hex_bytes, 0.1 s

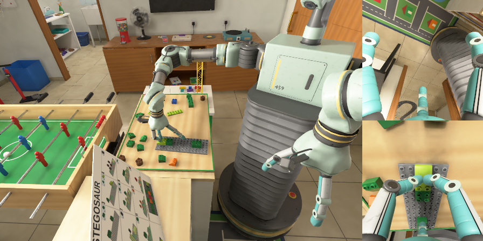R -131 662 693, 0 100 1, 62 -1 79, 70, tips 0 -8 146, 7 4 146, -98 56 127. L 262 403 256, 0 100 0, -78 0 62, 142, tips 0 82 147, 71 -41 147, -71 -41 147. Base. Camera 708, -3 62 78, 100 5 0

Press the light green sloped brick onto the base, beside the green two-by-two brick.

8028017A580080080081D8007F380A800800800800800800800800800800800800000800800800800800800800800800800800800
